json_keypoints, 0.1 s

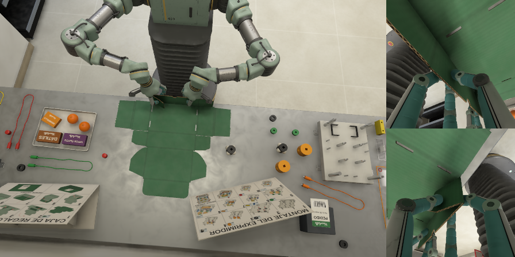R 458 -86 64, 1 21 -98, -100 3 -1, 28, tips 0 -24 144, 18 10 143, -17 11 143. L 456 67 59, 0 -21 -98, 100 -2 1, 0, tips 0 8 146, 6 -5 144, -5 -5 145. Base. Camera 952 102 1149, -30 0 -95, -7 100 2
{"right": {"points": [456.7, -111.2, 181.2, 482.0, -87.2, 64.0, 434.6, -85.8, 63.6], "thumb": [0.0, -24.3, 144.0], "index": [18.1, 10.4, 142.9], "middle": [-16.6, 11.2, 143.1]}, "left": {"points": [455.9, 92.3, 176.3, 466.1, 66.7, 59.0, 446.1, 67.2, 58.9], "thumb": [0.0, 8.4, 145.8], "index": [5.6, -4.6, 144.1], "middle": [-4.8, -4.5, 145.4]}, "base": [0.0, 0.0, 0.000]}

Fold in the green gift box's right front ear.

{"right": {"points": [455.3, -105.6, 179.9, 479.4, -81.5, 62.7, 434.1, -80.1, 62.4], "thumb": [0.0, -22.7, 144.4], "index": [17.1, 9.7, 143.4], "middle": [-16.1, 9.7, 143.5]}, "left": {"points": [456.2, 92.6, 169.4, 474.0, 67.2, 52.0, 437.2, 68.1, 52.0], "thumb": [0.0, -12.3, 133.7], "index": [-15.1, 8.9, 128.1], "middle": [18.0, 10.0, 126.4]}, "base": [0.0, -0.1, 0.000]}
